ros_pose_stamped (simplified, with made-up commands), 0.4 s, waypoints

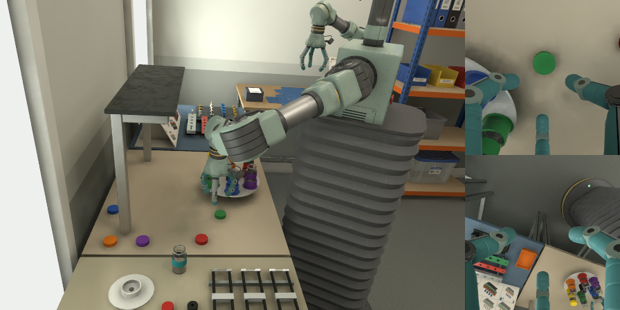R 294 -428 1222, 0 0 -100, -40 92 0, 73, tips 0 -44 146, 39 22 146, -38 22 146. L 377 315 897, -1 -2 -100, -32 95 -1, 64, tips 0 40 146, 35 -20 146, -35 -20 146. Base. Camera -57 1203 1539, 36 -82 -44, -90 -43 7
right_pose: {position: {x: 0.2937, y: -0.4276, z: 1.2220}, orientation: {x: 0.202, y: -0.979, z: -0.001, w: 0.000}}
right_gripper: {position: 0.0727}
right_thumb: {thumb_x: 0.0000, thumb_y: -0.0443, thumb_z: 0.1459}
right_index: {index_x: 0.0386, index_y: 0.0218, index_z: 0.1464}
right_middle: {middle_x: -0.0383, middle_y: 0.0225, middle_z: 0.1460}
left_pose: {position: {x: 0.3767, y: 0.3152, z: 0.8972}, orientation: {x: 0.163, y: -0.987, z: 0.008, w: 0.006}}
left_gripper: {position: 0.0638}
left_thumb: {thumb_x: 0.0000, thumb_y: 0.0396, thumb_z: 0.1462}
left_index: {index_x: 0.0348, index_y: -0.0197, index_z: 0.1463}
left_middle: {middle_x: -0.0348, middle_y: -0.0201, middle_z: 0.1461}
base: {forward: 0.0000, left: 0.0000, turn_left: 0.000}

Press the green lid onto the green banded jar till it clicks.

right_pose: {position: {x: 0.2937, y: -0.4278, z: 1.2220}, orientation: {x: 0.202, y: -0.979, z: -0.002, w: 0.000}}
right_gripper: {position: 0.0731}
right_thumb: {thumb_x: 0.0000, thumb_y: -0.0450, thumb_z: 0.1460}
right_index: {index_x: 0.0397, index_y: 0.0226, index_z: 0.1464}
right_middle: {middle_x: -0.0382, middle_y: 0.0221, middle_z: 0.1460}
left_pose: {position: {x: 0.3553, y: 0.3201, z: 0.8668}, orientation: {x: 0.164, y: -0.986, z: 0.003, w: 0.001}}
left_gripper: {position: 0.0640}
left_thumb: {thumb_x: 0.0000, thumb_y: 0.0401, thumb_z: 0.1461}
left_index: {index_x: 0.0349, index_y: -0.0197, index_z: 0.1462}
left_middle: {middle_x: -0.0348, middle_y: -0.0203, middle_z: 0.1460}
